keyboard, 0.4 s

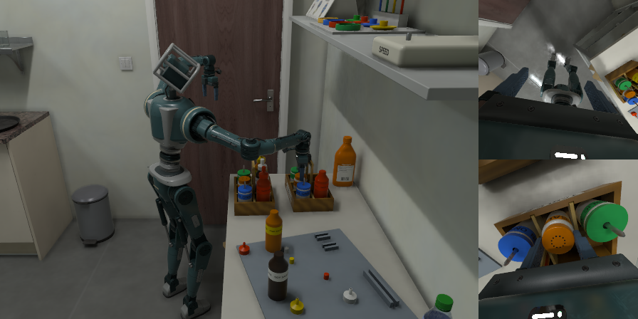R 304 854 1707, 1 100 0, 3 0 100, 57. L -177 568 2194, 0 100 0, 61 0 -80, 110. Base. Camera 982, 0 41 91, 100 1 0

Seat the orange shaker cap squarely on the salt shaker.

R> a3 f3 s1 x10
